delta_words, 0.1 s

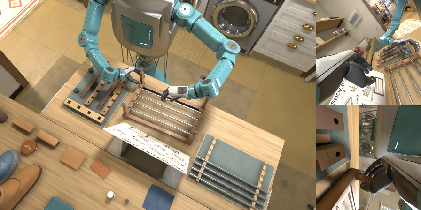R -41 1197 735, 74 61 -26, 35 -2 94, 26, tips 15 27 124, 21 68 125, 4 68 126. L 104 988 503, -30 95 2, 95 30 -5, 19, tips 15 -30 124, 21 -64 125, 4 -64 125. Base. Camera 1271, 5 90 43, 100 -5 0

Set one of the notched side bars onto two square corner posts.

R left 12 up 4 away 4 open 1t500500500i500500500m500500500 L open 1t500501500m500500500 B500500500
